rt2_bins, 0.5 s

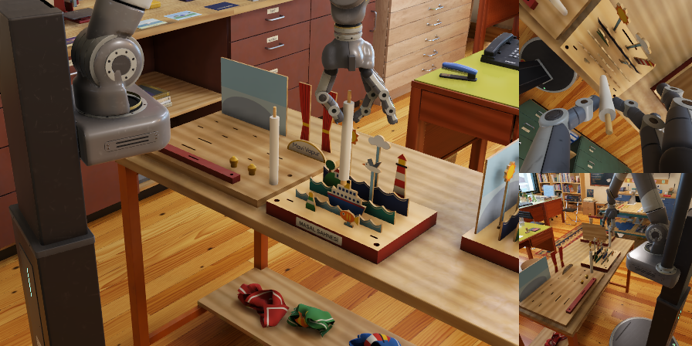R 539 -190 308, 5 -2 -100, 88 -48 5, 16, tips 0 -20 175, 30 95 176, 0 20 177, -30 95 176. Base. Camera -412 -1423 917, 45 77 -44, 86 -50 0

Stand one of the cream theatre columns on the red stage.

0 128 49 87 128 127 128 252 128 128 128 128 128 128 128 128 128 128 128 128 128 128 128
